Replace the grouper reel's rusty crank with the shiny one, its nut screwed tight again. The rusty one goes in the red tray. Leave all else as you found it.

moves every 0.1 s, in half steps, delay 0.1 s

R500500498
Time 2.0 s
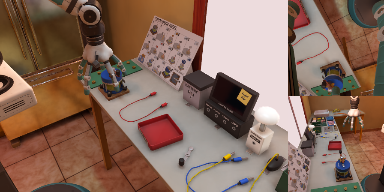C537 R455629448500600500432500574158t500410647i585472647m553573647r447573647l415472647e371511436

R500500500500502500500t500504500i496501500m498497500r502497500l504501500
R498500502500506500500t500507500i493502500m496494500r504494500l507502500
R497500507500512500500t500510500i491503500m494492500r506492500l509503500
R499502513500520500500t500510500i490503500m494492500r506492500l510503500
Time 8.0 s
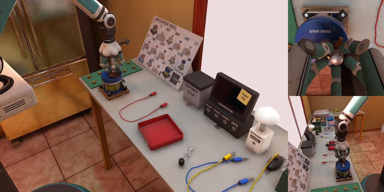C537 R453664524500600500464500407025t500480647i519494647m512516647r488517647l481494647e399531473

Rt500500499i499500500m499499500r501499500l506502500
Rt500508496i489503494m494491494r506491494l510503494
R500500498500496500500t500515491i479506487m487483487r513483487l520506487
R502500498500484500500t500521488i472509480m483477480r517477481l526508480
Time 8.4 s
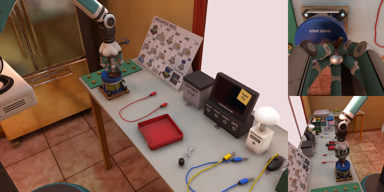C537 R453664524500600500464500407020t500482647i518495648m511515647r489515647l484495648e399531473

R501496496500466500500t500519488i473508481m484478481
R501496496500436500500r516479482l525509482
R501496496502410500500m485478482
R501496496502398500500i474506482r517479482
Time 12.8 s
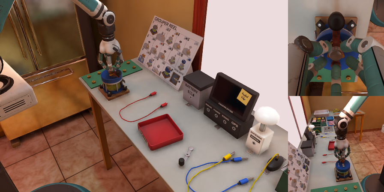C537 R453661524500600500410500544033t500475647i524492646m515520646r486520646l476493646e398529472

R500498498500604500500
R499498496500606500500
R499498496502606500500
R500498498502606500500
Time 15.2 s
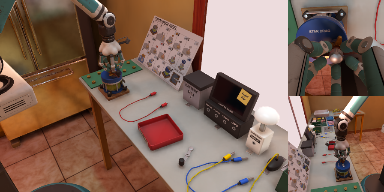C537 R453663524500600500454500411032t500477647i523493646m514519646r486519646l477493646e399530473

R499500496500520500500i495501500m497496500r503496500l504501500
R499500496500504500500t500504500i495501500m497496500r503496500l505501500
R499498496500484500500t500501500i495501500m497496500r503496500
R500498498500460500500i495502500m497496500r503496500l505501500
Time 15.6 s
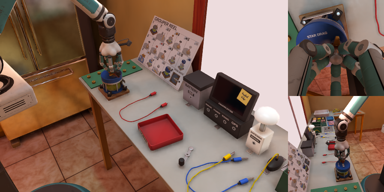C537 R453663524500600500445500417022t500482647i518494647m511516647r489515647l482494647e399530473

R500498498500428500500t500502499i498501499m499498499r502499499l501501499
R500500498502404500500t500509496i489503494m494491494r507492494l510504495
R500500498502396500500t500515492i481505488m489484488r512485488l518507489
R500498498500394500500t500518490i476507484m486479484r515480484l522508485
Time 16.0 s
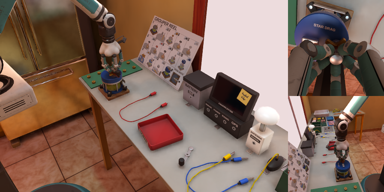C537 R453663524500600500489500401020t500482647i517495647m510515647r489514647l483494647e399530473

R500498498500394500500t500517490m486480485r515481485
R502498498500394500500i477506485
R502496498500394500500i477505485r516482485
R502496498500394500500
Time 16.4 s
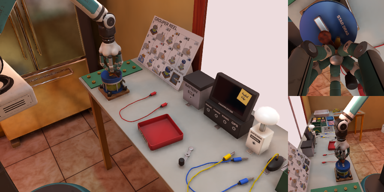C537 R453664524500600500571500430018t500484646i516496646m510514646r489513646l485495646e399530473

R502496498500396500500
R500496498500396500500
R500496498500394500500
R500496498500394500500
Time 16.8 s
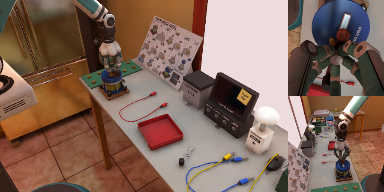C537 R453663524500600500600500502018t500484646i516496646m510514646r489513646l485495646e399530473

R500496498500394500500
R500496498500394500500i477504485r517483485
R500496498500394500500
R500496498500396500500
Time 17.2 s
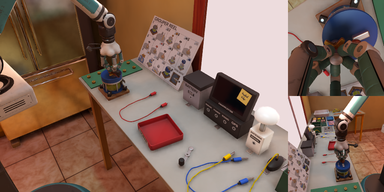C537 R453663524500600500568500573018t500484646i516495646m510514646r489513646l485495646e399530473

R500496498500396500500
R500496498500394500500
R500498498500394500500
R500498498500394500500
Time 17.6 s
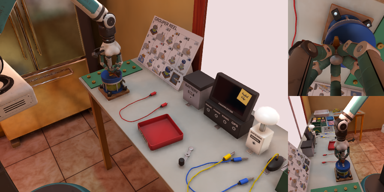C537 R453663524500600500495500600018t500484646i516495646m510514646r490513646l485495646e399530473

R500496498500394500500
R498496498500394500500
R498496498500394500500
R500496498500394500500
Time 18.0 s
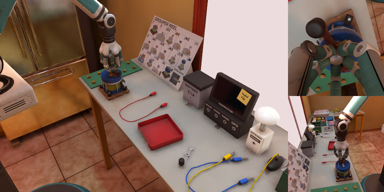C537 R453663524500600500425500566018t500484646i516495646m510514646r490513646l485495646e399530473

R500496498502396500500
R499496496502396500500
R499496496500394500500
R499498496500402500500t500511494i484503491m490487491r511489491l514505492
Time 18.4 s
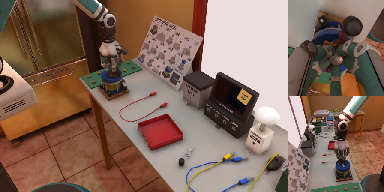C537 R453663524500600500400500503018t500484646i516495646m510514646r490513646l485495646e399530473

R499496496500428500500t500503498i496501498m498497498r503497498l503501498
R499496496500456500500t500499500i501500500m501500500r500501500l499500500
Rm501500500
R499498496502496500500t500499500m501500500r500501500
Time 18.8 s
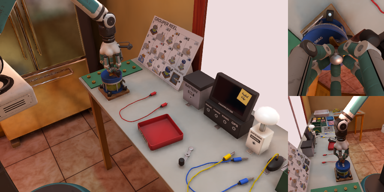C537 R453663524500600500415500448021t500482647i518495647m511515647r489515647l483494646e399530473

Ri500499499m500500499l500500499
R500498498500500500500t500497499i503498499m502503499r498503499l497499499
Rt500494499i506498499m503504499r497505499l494498499
Ri505498500m503504500l494498500
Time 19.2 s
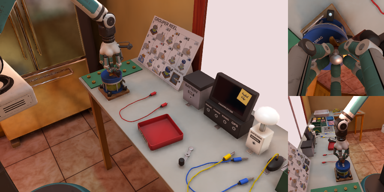C537 R453663524500600500415500447025t500480646i520494646m512516646r488516646l481494646e399530473

R499498496500502500500i503499501r498503501l496499501
R499492496500516500500t500499501
R500486498500536500500
R500486498500564500500
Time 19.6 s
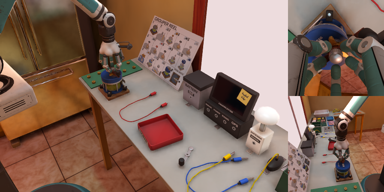C537 R453662524500600500411500455034t500475646i524492647m515519646r485520647l476492646e399530473

R500490498500590500500
R502494498500604500500
R502498498502606500500
R499500496502606500500
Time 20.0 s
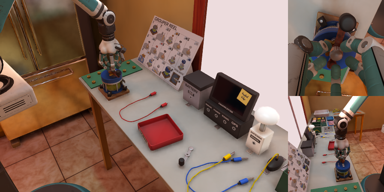C537 R453661524500600500402500522034t500475647i524492647m515520646r485520647l476492646e398529472

R499498496500604500500
R500496498500604500500
R500498498500606500500
R500498498500606500500
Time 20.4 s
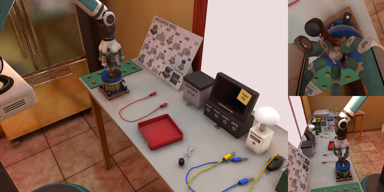C537 R453661524500600500447500585034t500475647i524492647m515520646r485520647l476492646e398529472

R500498498500606500500
R500498498500606500500
R499498496502604500500
R499498496502604500500
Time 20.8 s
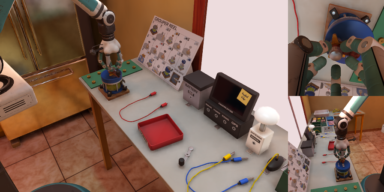C537 R453661524500600499524500597034t500475647i524492647m515520646r485520647l476492646e398529473

R499498496500606502500
R502498498500606502500
R502498498500606500500
R500498498500606500500
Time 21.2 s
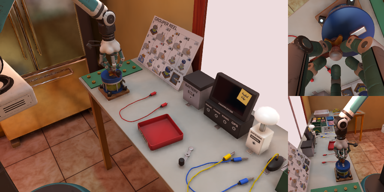C537 R453661524500600500581500559034t500475647i524492647m515520646r485520647l476492646e398529472

R497498497502604500500
R499500496502604500500
R500498498500606500500
R502498498500606500500
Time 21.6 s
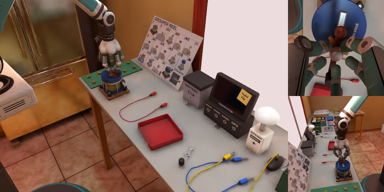C537 R453661524500600500599500483034t500475647i524492647m515520646r485520647l476492646e398529472

R500498498500606500500
R499498496500606500500
R500498498502604500500
R500498498502604500500
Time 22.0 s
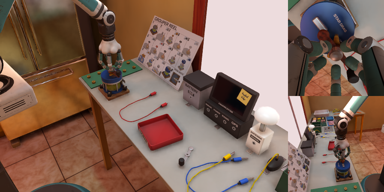C537 R453661524500600500548500412034t500475647i524492647m515520646r485520647l476492646e398529472

R499500496500606500500
R499506496500606500500
R500512498500600500500t500502500i498501500m499500500r501498500l501500500
R500510498500574500500t500506500i495502500m497497500r503496500l504501500
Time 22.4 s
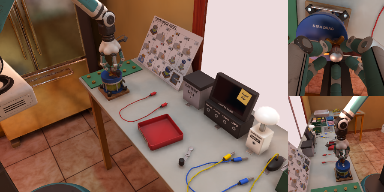C537 R453662524500600500471500404034t500475647i524492647m515520646r485520647l476492646e399530473

R500504498500546500500
R499500496500524500500t500506500i495502500m498497501r504496500l504501501
Rt500506500i495502500m498496500r504495500l504501500
R499498496500486500500t500506500i495501500m497496500l505502500
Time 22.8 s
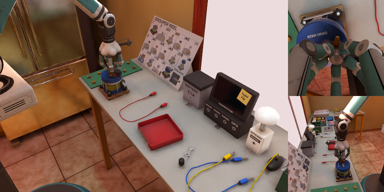C537 R453663524500600500443500418024t500481647i519494647m512517647r488516647l480493647e399530473

R499498496500464500500t500500499i499500499m497495499r501499499l506502499
R499500496500434500500i499500499m500499500l505502500
R500500498500408500500t500508496i492502496m496495497r506493496l506502497
R500498498500398500500t500515493i483505491m491488491r511486491l513505491
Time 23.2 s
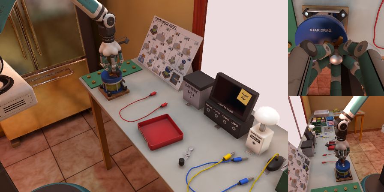C537 R453663524500600500467500406022t500481647i518495647m511515647r489515647l483494648e399530473

R500498498500396500500t500520490i475507485m486481485r515480485l521507485
R501498496500394500500t500520489i475507484m486479484r516479484l522508485
R501498496500394500500
R501498496500394500500i475505485r517480484
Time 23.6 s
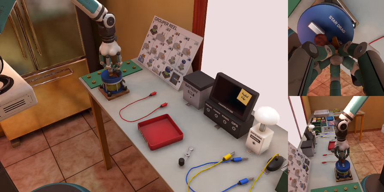C537 R453663524500600500553500415018t500484647i516497646m510515646r489513647l485494646e399530473

R501498496500394500500r518481484l521508486
R502498498500394500500
R502498498500394500500
R502498498500396500500
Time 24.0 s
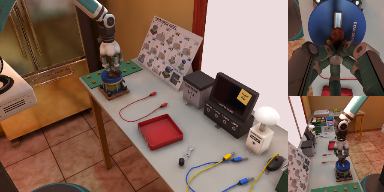C537 R453663524500600500598500479018t500484647i516496647m510514646r489513647l485495646e399530473

R502498498500396500500
R502498498500394500500
R502498498500394500500
R500498500500394500500
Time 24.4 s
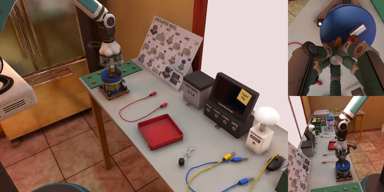C537 R453663524500600500584500555018t500484647i516496647m510514646r489513647l485495646e399530473

R500498500500394500500i475504484r518482485l521509486
R500498498500394500500
R500498498500394498500
R500498500502396498500
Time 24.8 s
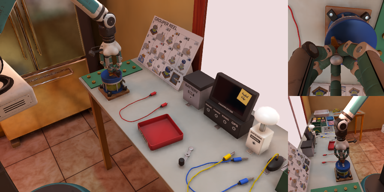C537 R453663524500600500519500598018t500484647i516496647m511514646r490514647l485495646e399530473

R500498500500396500500
R500498498500394500500
R498498498500394500500
R498498498500394500500
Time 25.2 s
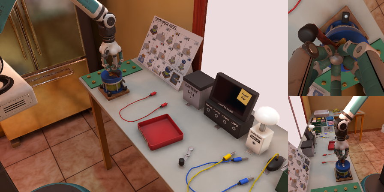C537 R453663524500600500443500582018t500484647i516496647m511514646r490514647l485495646e399530473

R498498498500394500500l521507486
R498498498500394500500
R498498498500394500500
R497498497500396500500
